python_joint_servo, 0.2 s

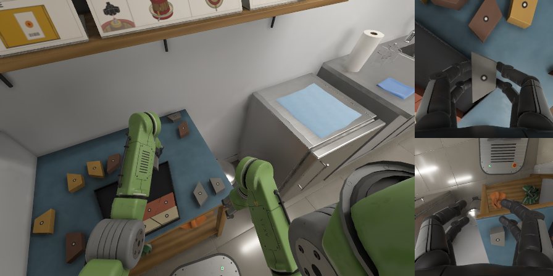R joints -2 -61 64 110 118 150 30, 273 -190 66, 0 0 -100, 0 100 0, 60, tips 18 -38 146, 18 38 147, -18 38 147, -18 -38 147. L joints -18 -5 68 44 125 124 -73, 558 98 75, 18 16 -97, 71 -70 2, 37, tips 19 27 146, 18 -27 146, -18 -26 146, -18 27 146. Torso joints 790. Base. Camera 104 -21 730, 59 -17 -79, -28 -96 0
right.servo_j([-0.037, -1.066, 1.120, 1.925, 2.065, 2.618, 0.530])
right.gripper.move(0.060)
right.move_thumb(0.018, -0.038, 0.146)
right.move_index(0.018, 0.038, 0.147)
right.move_middle(-0.018, 0.038, 0.147)
right.move_ring(-0.018, -0.038, 0.147)
left.servo_j([-0.313, -0.083, 1.182, 0.772, 2.173, 2.166, -1.266])
left.gripper.move(0.037)
left.move_thumb(0.019, 0.027, 0.146)
left.move_index(0.018, -0.027, 0.146)
left.move_middle(-0.018, -0.026, 0.146)
left.move_ring(-0.018, 0.027, 0.146)
torso.move(0.790)
base.move(0.000, 0.000, 0.000)

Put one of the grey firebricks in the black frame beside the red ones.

right.servo_j([-0.039, -1.064, 1.119, 1.926, 2.064, 2.617, 0.532])
right.move_index(0.018, 0.037, 0.147)
right.move_middle(-0.018, 0.037, 0.147)
right.move_ring(-0.018, -0.037, 0.147)
left.servo_j([-0.273, -0.247, 1.280, 0.850, 2.021, 2.339, -1.069])
left.gripper.move(0.023)
left.move_thumb(0.018, 0.003, 0.137)
left.move_index(0.018, 0.008, 0.131)
left.move_middle(-0.018, 0.009, 0.130)
left.move_ring(-0.018, -0.007, 0.132)
base.move(0.000, 0.000, 0.001)
